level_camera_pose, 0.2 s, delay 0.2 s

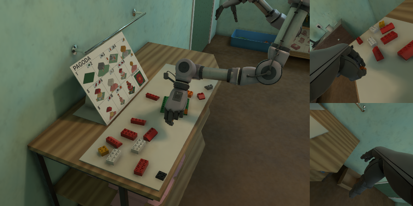R 434 590 1672, 3 99 9, -91 -1 41, 96, tips 15 -12 123, 26 105 124, 5 106 125, -16 106 122, -40 102 103. L 66 747 901, -1 100 0, 40 0 91, 7, tips 15 -36 124, 21 -58 125, 5 -58 125, -12 -43 56, -28 -40 51. Base. Camera 1583, 0 59 81, 100 0 0
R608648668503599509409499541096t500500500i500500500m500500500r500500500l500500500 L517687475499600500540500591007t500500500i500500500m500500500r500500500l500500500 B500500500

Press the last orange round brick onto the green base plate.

R608648668503600509409499541096 L516687480500600500518500598000t502483493i499508497m500509496
